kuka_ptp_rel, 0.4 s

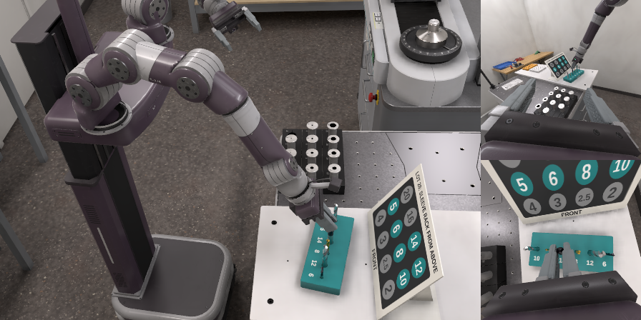R joints 14 53 29 65 75 11 88, 627 -284 106, 51 6 -86, 12 -99 0, 13. L joints 58 19 45 116 -108 -82 160, 330 222 311, 63 -77 -14, -76 -56 -33, 94. Torso joints 923. Camera 646 -1105 1124, -19 69 -70, 98 19 -8

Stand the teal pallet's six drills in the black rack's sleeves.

R: PTP_REL {A1 -1.17, A2 -6.83, A3 -6.85, A4 12.04, A5 -6.47, A6 1.28, A7 6.22}
R: GRIP(0.1)
L: PTP_REL {A1 0.06, A2 0.01, A3 -0.01, A4 -0.01, A5 -0.06, A6 -0.01, A7 0.01}
